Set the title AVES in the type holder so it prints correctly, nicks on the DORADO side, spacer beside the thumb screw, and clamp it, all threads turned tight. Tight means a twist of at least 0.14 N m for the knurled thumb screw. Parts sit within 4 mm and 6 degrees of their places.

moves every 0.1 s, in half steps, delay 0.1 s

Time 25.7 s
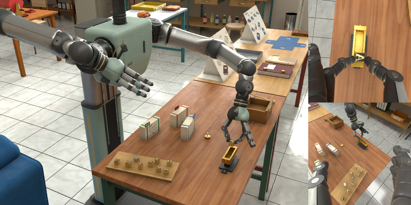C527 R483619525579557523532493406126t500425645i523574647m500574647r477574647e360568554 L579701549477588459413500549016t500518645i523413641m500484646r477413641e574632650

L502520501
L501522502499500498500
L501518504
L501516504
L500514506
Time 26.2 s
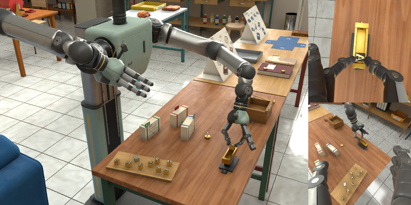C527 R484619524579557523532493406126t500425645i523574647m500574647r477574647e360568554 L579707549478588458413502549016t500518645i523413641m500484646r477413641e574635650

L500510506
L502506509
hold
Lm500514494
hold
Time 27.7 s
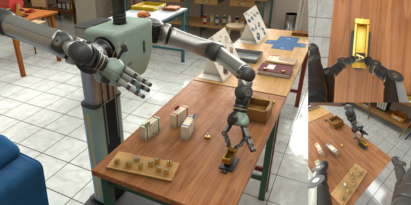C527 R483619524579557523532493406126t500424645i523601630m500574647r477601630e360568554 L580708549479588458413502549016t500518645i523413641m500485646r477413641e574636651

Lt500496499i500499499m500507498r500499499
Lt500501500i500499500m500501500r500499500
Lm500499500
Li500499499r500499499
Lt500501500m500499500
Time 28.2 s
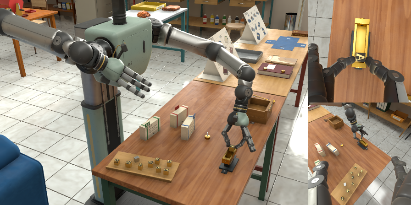C527 R483619525579557523532493406126t500424645i523602629m500574647r477602629e360568554 L580708549479588458413502549018t500520645i523414641m500484646r477414641e574636651

Li500501501m500498500r500501501
Lt500503499i500502502m500496500r500502502
Li500502501m500495500r500502501
Lt500502500i500499500m500495501r500499500
Li500498499r500498499
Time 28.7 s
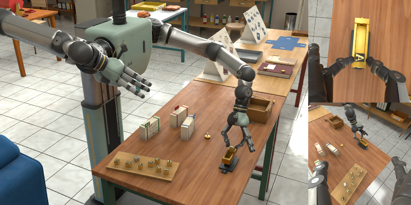C527 R483619525579557523532493406126t500424645i523602629m500574647r477602629e360568554 L580709550479588458413502549023t500523644i523415643m500481645r477415643e574636651

R499506504509506505500t500503500m500497500e496514482 L499498502i500500501r500500501
R500518506527520514500t500507500m500493500e489540462 L499496502i500500501m500496502r500500501
R502532509546532523500t500510500m500490500e488562443 L499478504499506498500i500494496m500498501r500494496
R502542509559542528500t500511500m500490500e499550442 L500452508496516493500i500490493r500490493
R501546511565548534500t500510499m500490499e513518452 L502444517491532481500i500490493r500490493
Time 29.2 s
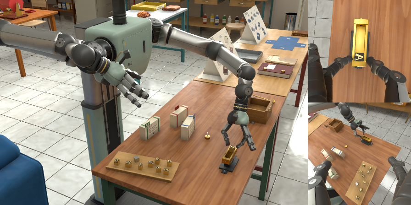C527 R484626525575561525510527404112t500434645i523602629m500563647r477602629e358578545 L580704550479588458416505553027t500523645i523410639m500478647r477410639e575633652

R501546513565552536500t500508500m500490500 L502460530484556467500i500494495r500494495
R503546513562554537500t500506500m500489500e518514455 L504480538482570460500i500490492r500490492
R503548511562556537500t500506500m500489500e514574425 L504484538482574458500
R502548509561556537500t500506500m500489500e515624407 L501486533482574458500
R500546506559556536500t500507500m500489500e525602422 L500486531485572457500
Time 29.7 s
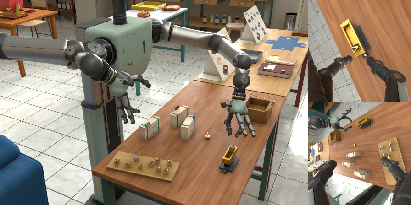C527 R485640528566569529452569446086t500444646i523602629m500547647r477602629e361593529 L581697559484588456469538587027t500523645i523399631m500478647r477399631e579626664

R501546511554556537500t500508499m500489500e531550446 L501486533485572457500i500498498r500498498
R502548515553558541500t500509500m500488500e533520455 L504484538485574457500
R504548516553560541500t500509500m500488500e534512459 L506486541487574455500
R503548511553564543500t500509500m500488500 L504486538488574453500i500498498r500498498
R502548509551564542500t500509500m500488500 L501486533488574453500e502472540
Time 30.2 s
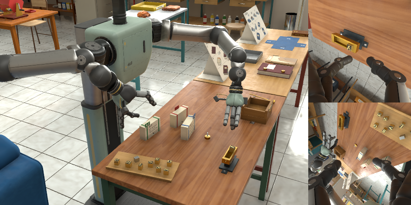C527 R485653530556576533417553518059t500455645i523602629m500531647r477602629e369600518 L583694568490588453547545575027t500523645i523399631m500478647r477399631e581620675

R502548509547564541500t500509500m500494500 L501486533490574454500e503470534
R501548511544566543500t500509500m500495500 L503486536492574452500e501472533
R501548511544568545500t500511500m500497500 L502486538492574452500e498474537
R501546511542568544500t500512500 L503484536492574452500
R501548511540568544500 L503488536494574451500
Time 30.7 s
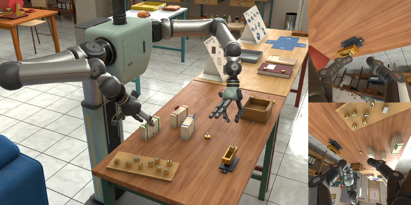C527 R486667532545582536438500578037t500468645i523602629m500523647r477602629e378604509 L584690577496587451597515519027t500523645i523399631m500478647r477399631e581612686

R503550511538570545500t500505498i500499501m500491497r500499501 L505486536494574451500
R504548509533570546500t500502500i500501500m500500499r500501500 L503486536496572451500
R501548511533572546500t500504500m500501500 L503486536497572449500
R501548511531572546500t500505499i500499501m500497499r500499501 L503486536499574450500e492476531
R501548511529572547500t500510497i500495504m500488496r500495504 L503486536499572450500
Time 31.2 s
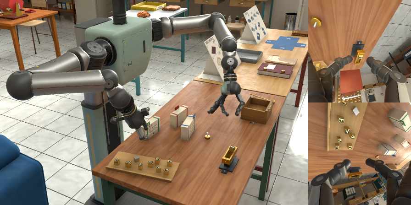C527 R487681535533586538508457590027t500475645i523602630m500520646r477602630e388611501 L585687586502586449583470453027t500523645i523399631m500478647r477399631e579607696

R502546509527574546500t500502500i500501499m500502501r500501499 L501486533501570451500
R502548509524574548500i500504497r500504497 L502488532502564455500
R501550511522574549500i500503498r500504496 L502490525502552463500
R503550511520576549500i500503497r500503497e548528482 L502494517500534475500
R504548509516576548500e547528486 L500496508501516490500
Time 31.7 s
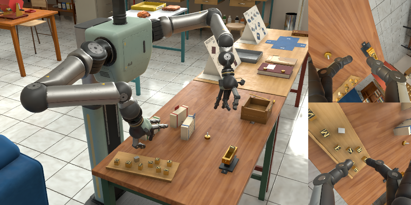C527 R487695537520589541579461547026t500477645i523601631m500521647r477601630e400620496 L586685593507585447533448421027t500523645i523399631m500478647r477399631e576604704

R502546509514576547500i500502498e549534488
R499550510514576549500i500504497e548534490
R500550508510566542500
R502550507506550531500i500502498
R500542506503530519500
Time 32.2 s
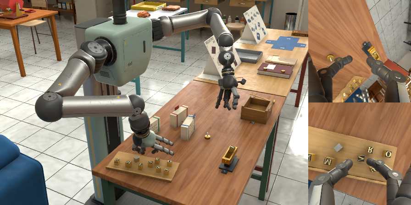C527 R488709539509591541599496486027t500477645i523603629m500522647r477602629e411628494 L586684593507585448532448420027t500523645i523399631m500478647r477399631e576604704

R499520504500514508500
hold
hold
hold
hold
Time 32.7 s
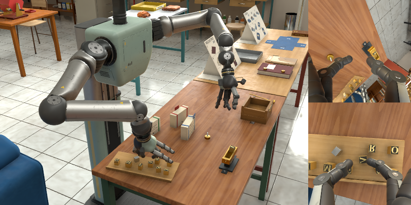C527 R488711539508591541598500480027t500477645i523603629m500522647r477602629e412629494 L586684593507585448532448420027t500523645i523399631m500478647r477399631e576604704

hold
R499496502
hold
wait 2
R505522503500498500500t500502499m500497499
R513542506500496500500t500505499i500496504m500492498r500496503
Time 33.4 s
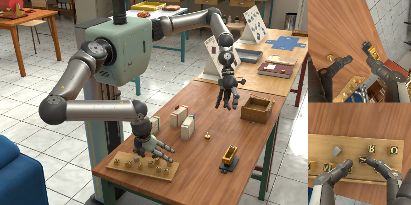C527 R488713539508591541598500481027t500477645i523603629m500521647r477602629e413630494 L586684593507585448532448420027t500523645i523399631m500478647r477399631e576604704

R509544506t500501500i500499500m500498500r500500501
R501534502500498500500i500500499m500501501r500501499
R499518502i500502498
hold
Ri500501500
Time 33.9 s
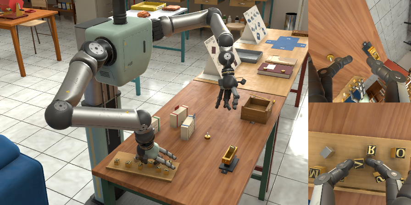C527 R490720540507591542598500482023t500478645i523603629m500520647r477602629e416634494 L586684593507585448532448420027t500523645i523399631m500478647r477399631e576604704

hold
Rt500501500m500498500
R498498501t500502500m500496499r500500501
R496498501t500505499i500497502m500491497r500497503
Rt500502500i500499500m500497500r500500501
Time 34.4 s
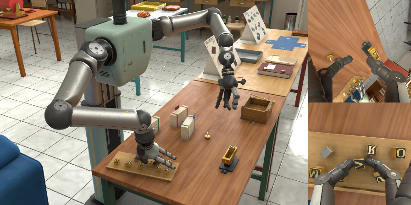C527 R490720540508591541598500482019t500480645i523602630m500517646r477602629e415634495 L586684593507585448532448420027t500523645i523399631m500478647r477399631e576604704

Rt500501500i500501499m500499500
Rt500504499i500501500m500494498r500499501
Rt500508497i500496503m500488495r500496503
Rt500510496i500494505m500485494r500493505
R499494502i500491507r500492506
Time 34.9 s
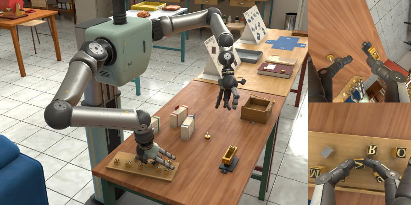C527 R490720540508591541598500482016t500481644i523597634m500515646r477596635e415634495 L586684593507585448532448420027t500523645i523399631m500478647r477399631e576604704

R499468502t500510497i500494504r500495504
R504440501i500497502m500486495r500498501
R529432501500504500500i500499500
R559436505500508500500e553488489
R590454505500510500500t500509497m500485494r500496502e584484487
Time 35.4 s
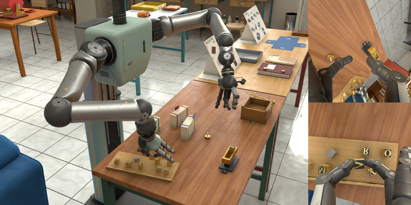C527 R496707540509591541598500479016t500482644i523585642m500515646r477589639e419631493 L586684593507585448532448420027t500523645i523399631m500478647r477399631e576604704

R611474505500512500500r500494504e602478490
R619484505500512500500e608484498
R617484504498512499500i500504497r500495503e611480505
R616482506498514499500r500499500e608482512
R619480505499514498500
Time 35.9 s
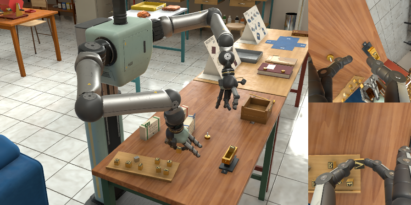C527 R528702541513591540595500468016t500482644i523584643m500515646r477583644e448625493 L586685593507585448532448420027t500523645i523399631m500478647r477399631e576604704

R617484504501514498500r500499500 L498498501
R619484505500514500500r500497501
R619482505498514499500
R618482507499514498500r500496502
R612484505501514498500
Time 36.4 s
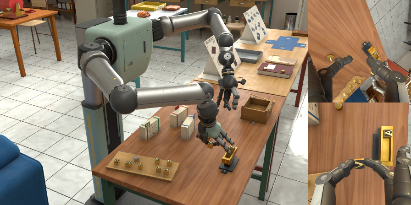C527 R561698542518591538590501456016t500482644i523583643m500515646r477580644e475624503 L586685593507585448532448420027t500523645i523399631m500478647r477399631e576604704

R604490505501512498500
R572510503499508498500
R535528501499504498500e531504531
R509524498
hold
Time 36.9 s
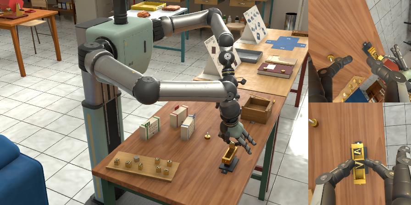C527 R578701543520591537587500451016t500482644i523583643m500515646r477578645e489623514 L587685593507585447532448421027t500523645i523399631m500478647r477399631e576604705

hold
hold
hold
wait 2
R494498500
hold
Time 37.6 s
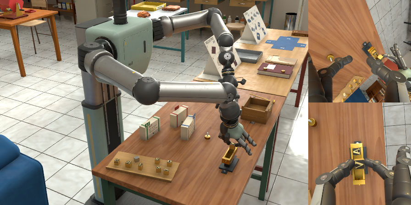C527 R578701543521591537587500451016t500482644i523583643m500515646r477578645e489623513 L586685593507585447532448421027t500523645i523399631m500478647r477399631e576604705

hold
R498498499
hold
R495506503498502499500
R492518508499502498500
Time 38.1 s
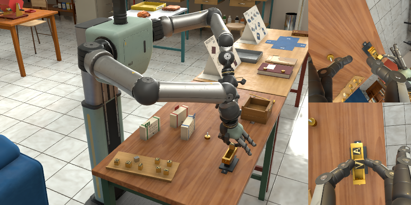C527 R578701543521591537587500451016t500482644i523583643m500515646r477578645e489624513 L586685593507585447532448420027t500523645i523399631m500478647r477399631e576604705

R491524510
R495522505
R497518503
R499516504
R498512506
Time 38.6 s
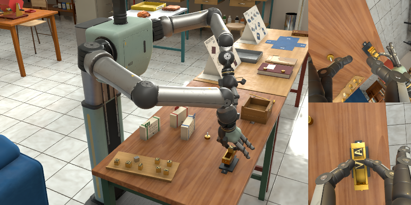C527 R577707544522591536587499450016t500482644i523583643m500515646r477578645e488627513 L586685593507585447532448420027t500523645i523399631m500478647r477399631e576604705

R500506508
R500500506
hold
R499500502
hold
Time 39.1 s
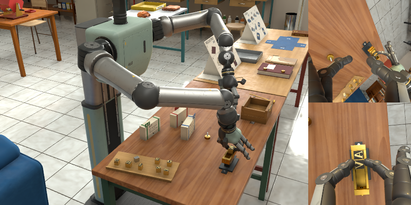C527 R578708545522591536587499450016t500482644i523583643m500515646r477578645e489628514 L586684593507585447532448421027t500523645i523399631m500478647r477399631e576604705

R498500501
Ri500505497m500486495
Rt500504499i500503499m500493498
Rt500499500i500499500m500499500
Ri500498501m500501500
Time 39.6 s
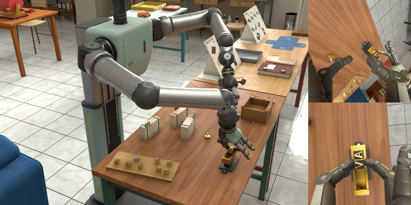C527 R578708545522591536587499450016t500481645i523585642m500515646r477578645e489628514 L586685593507585447532448420027t500523645i523399631m500478647r477399631e576604704

hold
Rt500500499i500501500m500502500
Rt500499500i500502499m500503501r500503499
Rt500497500i500502499m500506501r500504498
Rt500497500i500502499m500506501r500504498
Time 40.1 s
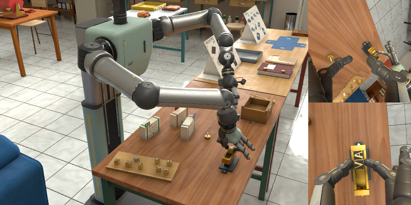C527 R578708545522591536587499450019t500479645i523585642m500516645r477580645e489628514 L586685593507585447532448420027t500523645i523399631m500478647r477399631e576604705

Rt500498500m500507501
Ri500505496m500504501r500506497
R498496501i500510493m500501500r500513492
R498492501i500508494r500513491
R490476499i500513490r500511492
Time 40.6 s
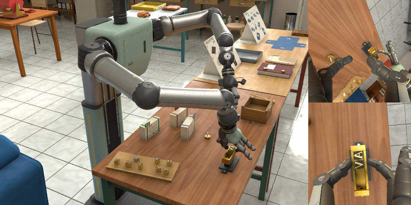C527 R578708546522591536587499450028t500476645i523589640m500522646r477590639e489628514 L586685593507585447532448420027t500523645i523399631m500478647r477399631e576604705

R477454494498498499500i500509493r500510492
R446458484498494499500
R409482476500492500500i500504497r500505496
R382502469502490501500i500504496e411504439
R379508466502488501500i500504496e407500446
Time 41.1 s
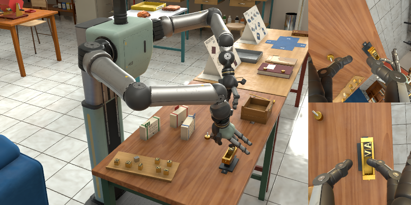C527 R564702542521591536589498454028t500476645i523599633m500522646r477602630e473626502 L587685594507585447532448421027t500523645i523399631m500478647r477399631e576604705

R378510468501486502500
R378510468501486502500
R378510468501488502500
R380510468502488501500
R382510469502488501500
